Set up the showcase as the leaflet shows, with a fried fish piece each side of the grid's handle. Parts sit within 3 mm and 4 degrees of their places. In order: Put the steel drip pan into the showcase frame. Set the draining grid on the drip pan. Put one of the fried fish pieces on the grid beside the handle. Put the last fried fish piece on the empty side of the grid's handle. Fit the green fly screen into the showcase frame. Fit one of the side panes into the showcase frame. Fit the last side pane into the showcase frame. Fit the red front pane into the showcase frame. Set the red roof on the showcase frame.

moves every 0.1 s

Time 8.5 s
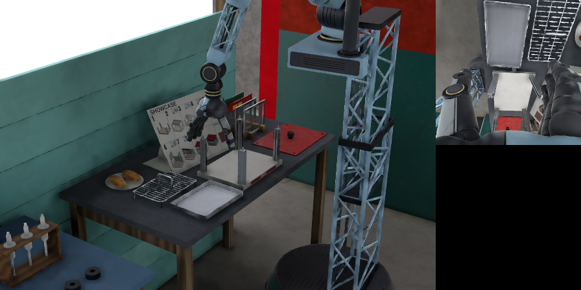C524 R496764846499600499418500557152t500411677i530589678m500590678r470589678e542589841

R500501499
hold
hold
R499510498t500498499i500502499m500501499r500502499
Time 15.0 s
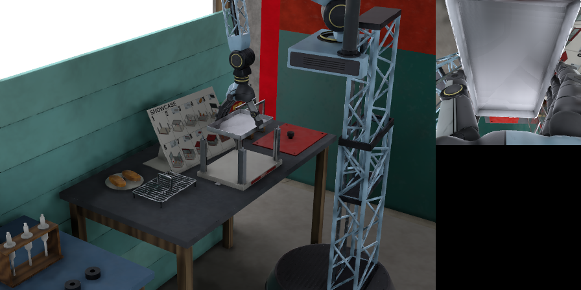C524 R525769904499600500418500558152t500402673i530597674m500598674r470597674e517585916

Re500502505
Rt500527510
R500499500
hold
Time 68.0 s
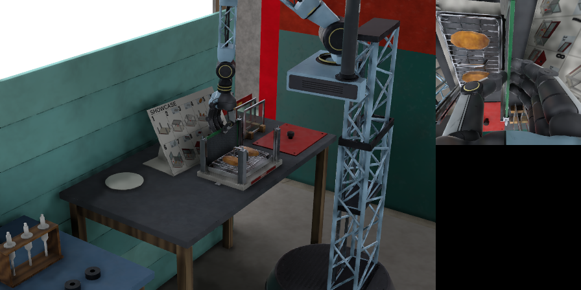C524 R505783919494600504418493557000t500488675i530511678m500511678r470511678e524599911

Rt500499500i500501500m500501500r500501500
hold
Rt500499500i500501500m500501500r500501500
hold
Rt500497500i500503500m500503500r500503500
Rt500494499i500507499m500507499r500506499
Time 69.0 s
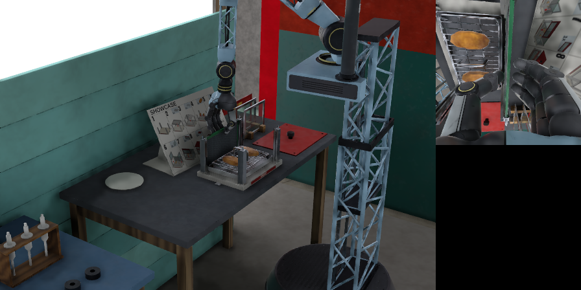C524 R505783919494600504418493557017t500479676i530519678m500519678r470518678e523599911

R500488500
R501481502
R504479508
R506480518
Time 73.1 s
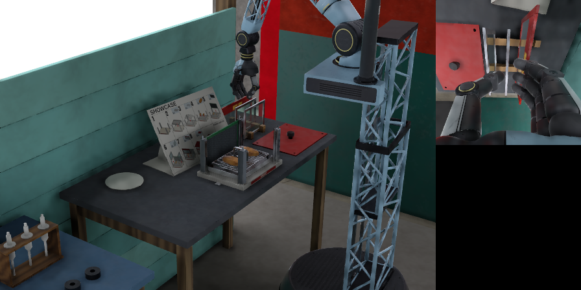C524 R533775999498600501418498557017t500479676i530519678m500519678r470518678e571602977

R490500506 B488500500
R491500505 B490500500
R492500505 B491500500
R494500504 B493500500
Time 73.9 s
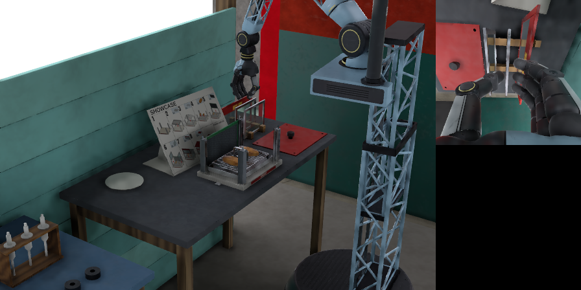C524 R534776999498600501418498557017t500479676i530519678m500519678r470518678e575604975

hold
R500499500
hold
hold
hold
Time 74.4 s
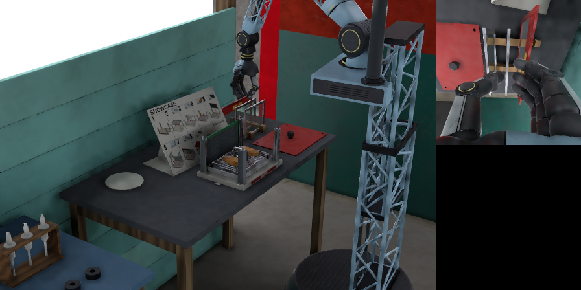C524 R533775999498600501418498557017t500479676i530519678m500519678r470518678e575604975

R501506500
R501513500
R501520500
R500521500
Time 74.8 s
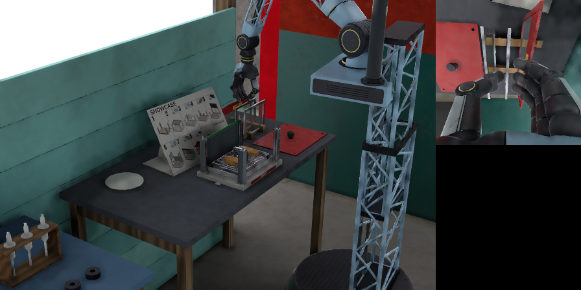C524 R534780999498600501418498557017t500479676i530519678m500519678r470518678e573607977

R500517500
R501512500t500502500i500498500m500498500r500499500
R501506500t500505500i500494500m500495500r500495500
R500503499
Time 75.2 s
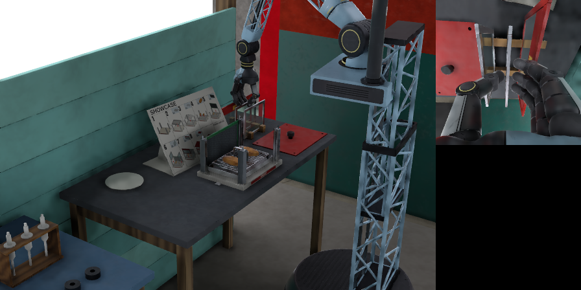C524 R534786999498600501418498557014t500481676i530517678m500518678r470517678e571611979

Rt500505500i500494500m500495500r500495500
Rt500505500i500494500m500495500r500495500
Rt500505500i500494500m500495500r500495500
Rt500499500i500499499m500495500r500495500
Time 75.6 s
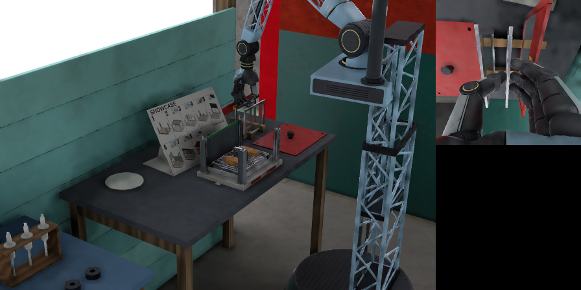C524 R534786999498600501418498557004t500485676i530512679m500512678r470512678e571612978

Rt500501500i500498499m500499500r500499500
Rt500510496i500494497m500496498r500496498
Rt500520491i500489496m500492496r500492496
Rt500526486i500486494m500488494r500488494
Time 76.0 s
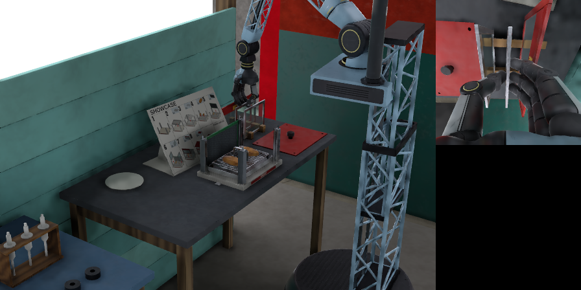C524 R534786999498600501418498557001t500486676i530510678m500510678r470510678e571612978

R500498500t500524487
R501488500501500501500m500488495r500487495
R501476500502500503500
R501461499503500503500
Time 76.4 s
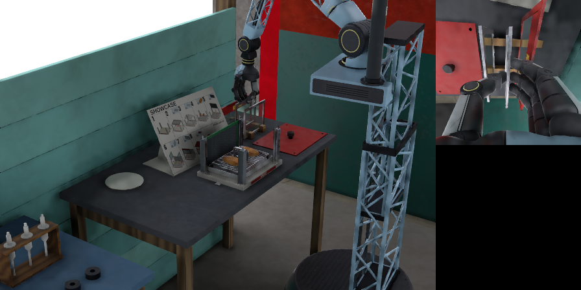C524 R534780999495600503418494557000t500487675i530510678m500510678r470510678e573607977

R500450499502499503500
R496446495501496502500
R494447491500491500500
R490450483500484499500
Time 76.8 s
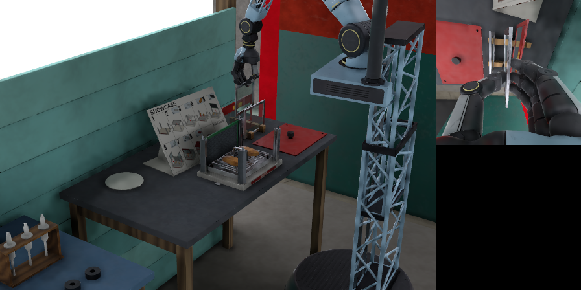C524 R532757999493600505413491549000t500487675i530510678m500510678r470510678e583591968

R490452474499478499500
R494457466499474500500
R499463461499472500500
R505473456499471500500
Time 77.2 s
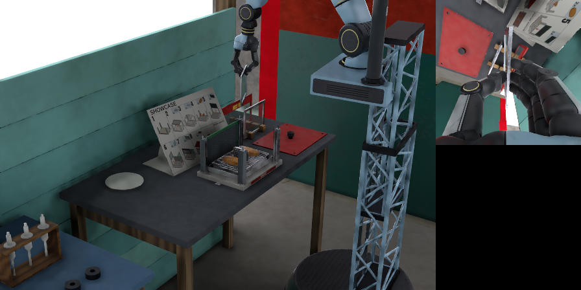C524 R530740993492600502401491512000t500487675i530510678m500510678r470510678e594578959

R509482453499471499500
R513489452499471499500
R515493452499471500500
R516497451499471500500
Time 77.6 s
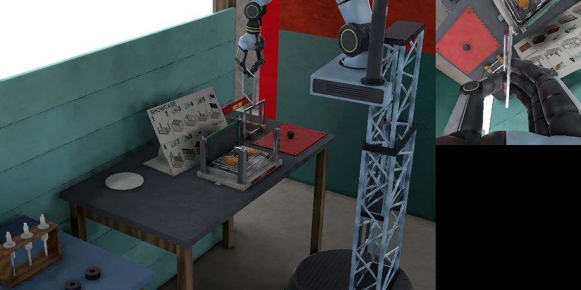C524 R536735973492600498405492470000t500487675i530510678m500510678r470510678e602571952

R516499450499471500500
R515500448499471499500
R513501447499472499500
R511504446499474500500
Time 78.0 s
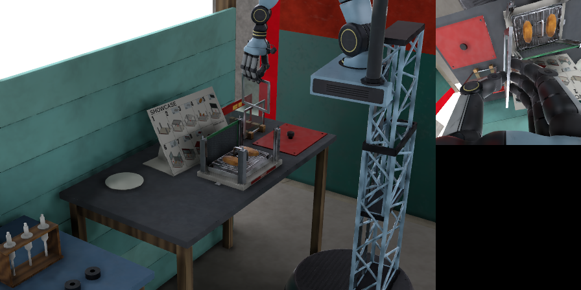C524 R543735950494600495426492433000t500487675i530510678m500510678r470510678e606567946

R509507447499477500500
R506507457499483500500i500487495r500486494
R504506469499489500500
R502504484499495500500
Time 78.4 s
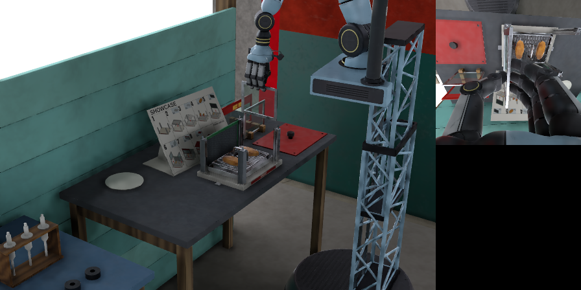C524 R545738934495600494443492418000t500487675i530510678m500510678r470510678e603566942

hold
hold
hold
R502505499500500502500
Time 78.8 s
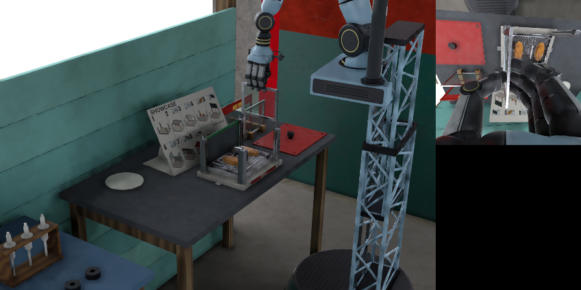C524 R545739933495600493443492418000t500487675i530510678m500510678r470510678e602567942

R503510498500500504500
R503512498500500504500
R501512499
R501511499
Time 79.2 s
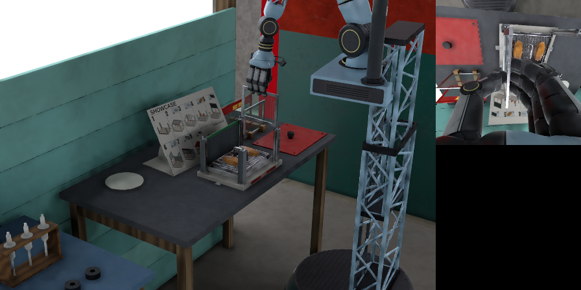C524 R546744933491599493443489418000t500487675i530510678m500510678r470510678e598568942

R500510499
R502506499
R502503499
R500502500499500499500
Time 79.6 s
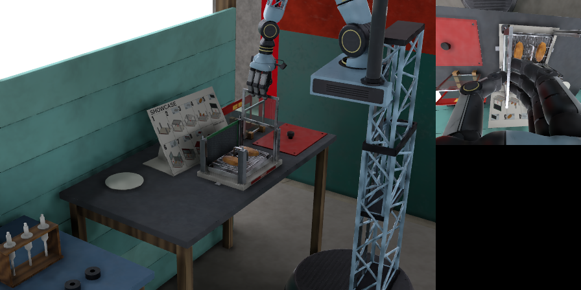C524 R547747932491599493443489418000t500487675i530510678m500510678r470510678e595570942

R498503501499500498500
R497504503498500498500
R497505502498500498500
R498507502
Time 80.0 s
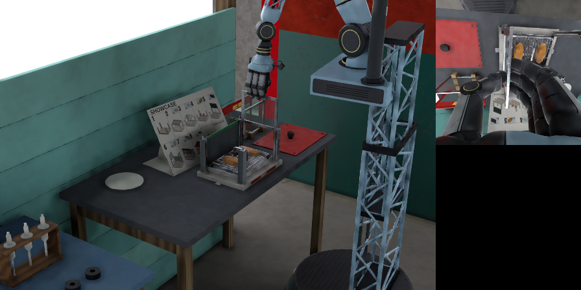C524 R546749933494599491443489419000t500487675i530510678m500510678r470510678e593572947

R498508501500500499500
R499505500
hold
hold
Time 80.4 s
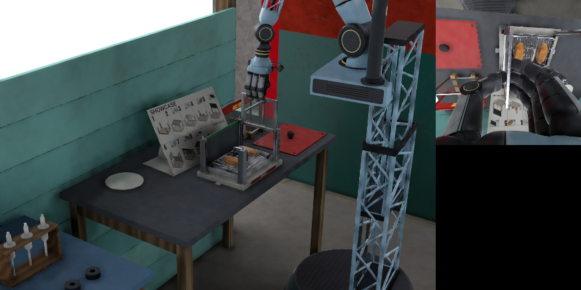C524 R545751933495599491443489419000t500487675i530510678m500510678r470510678e590574947

R501507501
R501516500
R500526500
R500531500
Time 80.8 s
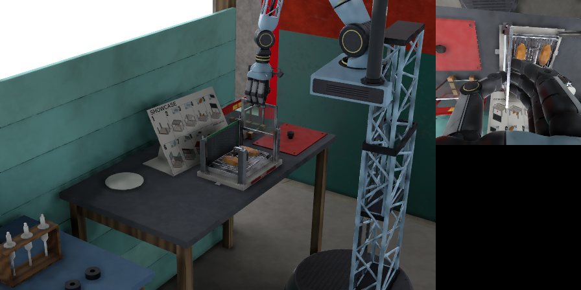C524 R545759933495599490443489419000t500487675i530510678m500510678r470510678e584578948

R500534500
R500535500
R500535500
R501533500
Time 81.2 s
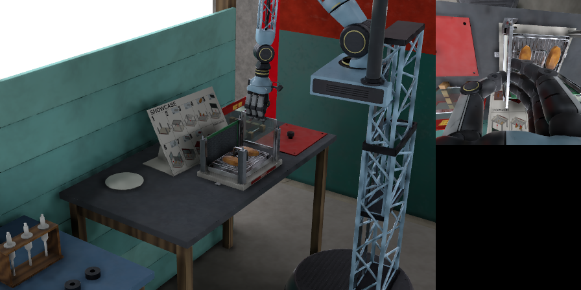C524 R545774933495599490443489419000t500487675i530510678m500510678r470510678e567590947

R501526500
R500518500
R500512500t500522489m500487494r500486493
R500510500t500517492i500490496m500490496r500489495
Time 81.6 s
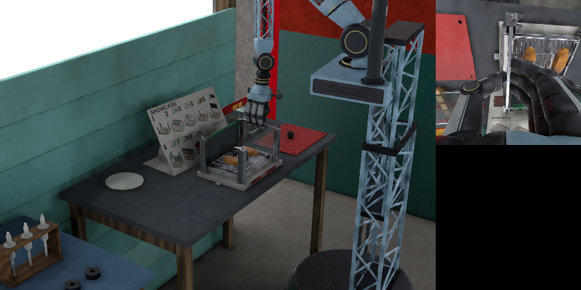C524 R545782933495599491443489419000t500487675i530510678m500510678r470510678e558598945

Rt500506498i500497499m500497499r500496499
R501500500t500499500i500501500m500501500r500501500
R501499501500500501500
Ri500501500m500501500r500501500
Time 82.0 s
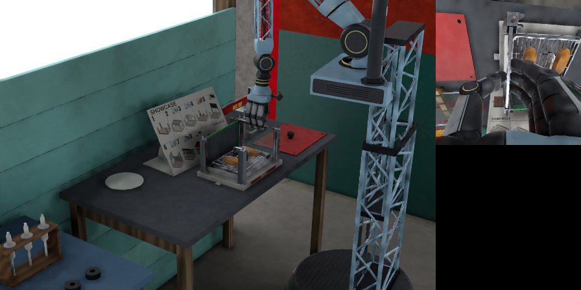C524 R546783933494599491443489419004t500485676i530512679m500512678r470512678e556599945

R500500500t500500499r500501500
Rt500497500i500503500m500503500r500503500
Rt500493499i500508499m500507499r500507499
Rt500493500i500507499
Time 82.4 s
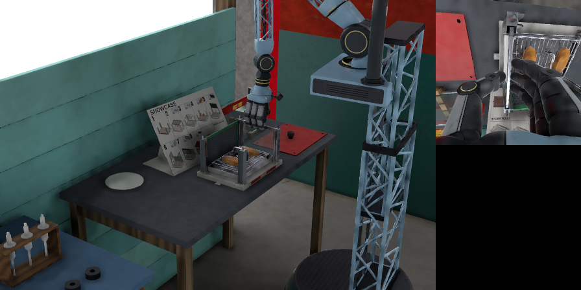C524 R545783933494599491443489419011t500481675i530516678m500516678r470516678e556599945

Rt500496500m500504500r500504500
R500498500t500499500i500501500
R500490500
R500481502500501500500t500501500
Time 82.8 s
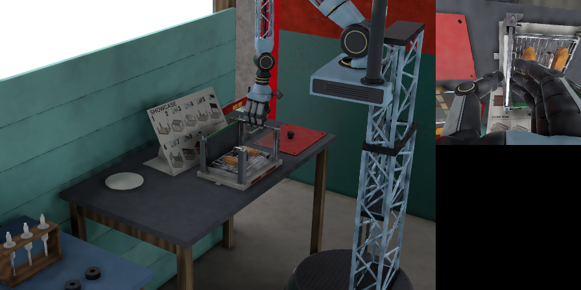C524 R545780933494599491443489419017t500479675i530519678m500519678r470519678e558597945

R500477508500505500500
R501477517500511499500
R501480532500520499500
R500484544500527500500
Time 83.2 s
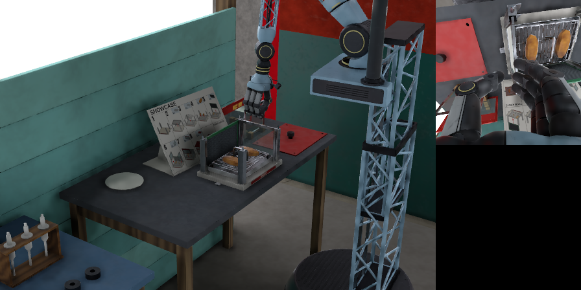C524 R546771943493599493426490433016t500479675i530519678m500519678r470519678e570589950

R500491547500530500500
R500497547501531499500
R500501544501531499500
R500503543501531499500
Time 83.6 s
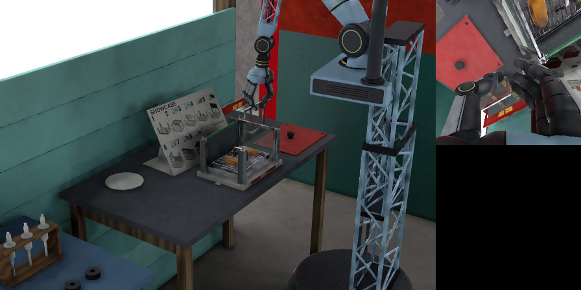C524 R545770963491600497404491473016t500479675i530519678m500519678r470519678e578588959

R501505543500531499500
R500506543500531499500
R499507544501531499500
R499507545501530499500
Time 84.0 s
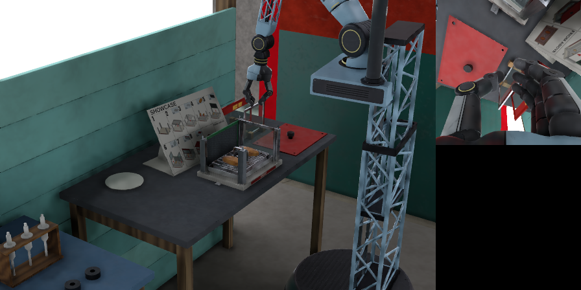C524 R545772982493600501402492519016t500479675i530519678m500519678r470519678e579592965

R499507548501530499500
R499507550501529499500
R499506542500522500500
R500505531500514500500
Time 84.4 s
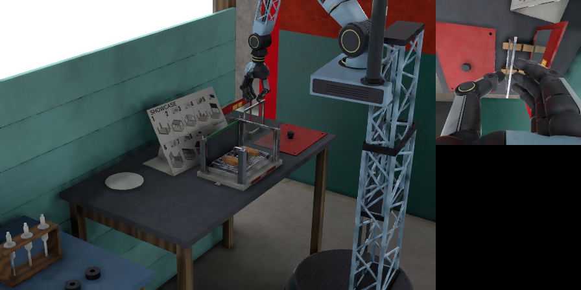C524 R545775999495600503416494554016t500479675i530519678m500519678r470519678e578597971

R500502517501507500500
hold
hold
hold
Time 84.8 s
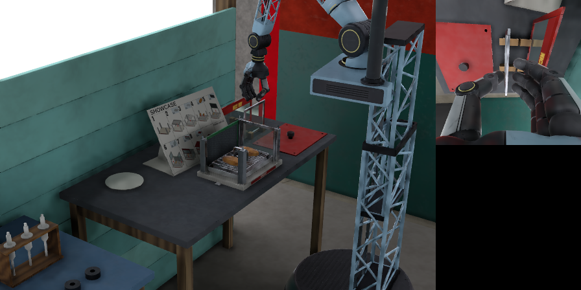C524 R544775999495600504418493557016t500480675i530519678m500519678r470519678e577598972

R501506500
R500514500
R500520500
R500520500
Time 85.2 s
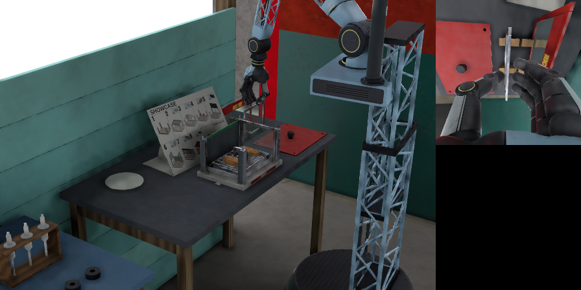C524 R544782999495600504418494557016t500480675i530519678m500519678r470519678e575602974

R501517500
R500511500i500499500m500498500r500498500
R500506499t500504501i500495500m500495500r500495500
R500502499r500495500
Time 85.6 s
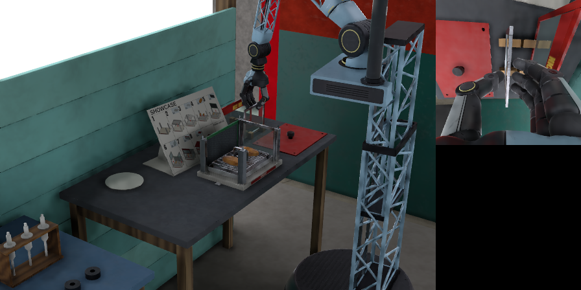C524 R544786999495600504418493557012t500481676i530516678m500516678r470516678e573607976

R500501500t500504500i500495500m500495500r500495500
Rt500505500i500495500m500495500r500495500
R500500500t500506500i500495500m500495500r500495500
Ri500495500m500495500r500495500
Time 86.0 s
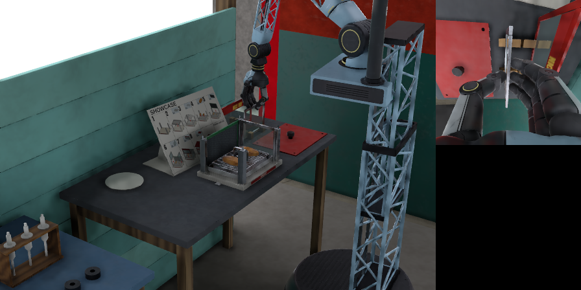C524 R544786999495600504418493557004t500485676i530512678m500512678r470512678e573607976

Rt500501500i500499500m500499500r500499500
Rt500510495i500495497m500495497r500495497
Rt500519490i500491495m500491495r500490495
Rt500525487i500487494m500487494r500487494
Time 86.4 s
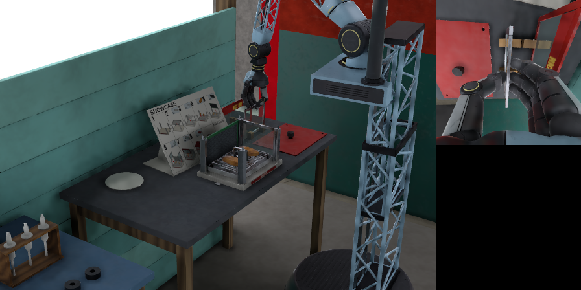C524 R544786999495600504418493557001t500487676i530510678m500510678r470510678e573607976

R500497500
R500487500
R501475499501499501500
R501462497501497501500r500487494
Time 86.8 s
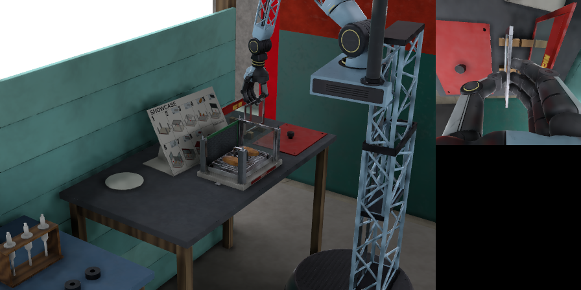C524 R545779999494600505417492556000t500487676i530510678m500510678r470510678e575603974

R500453493500494501500
R498449484500490501500
R497450474500486500500
R495454464500483499500
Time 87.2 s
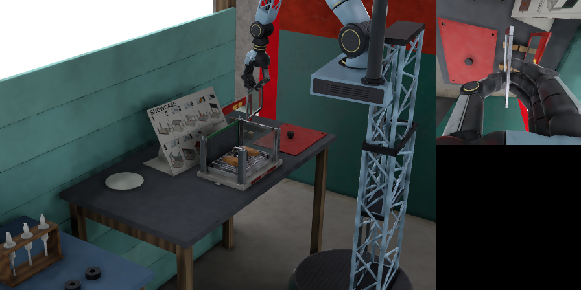C524 R544758995492600505409491541000t500487676i530510678m500510678r470510678e586586963

R493459458499482499500
R491465455499481499500
R490469452499479500500
R487473449499478500500
